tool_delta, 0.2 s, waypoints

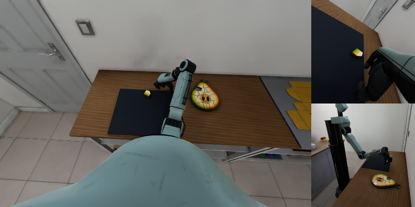R 57 674 559, 1 100 0, -91 1 41, 27, tips 22 24 129, 22 89 131, 8 52 89, -13 48 80. Base. Camera 1574, 0 83 55, 100 0 0

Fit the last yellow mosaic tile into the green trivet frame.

R523554501499500503501t500500500i500501499m500500500r500501500 B500500500
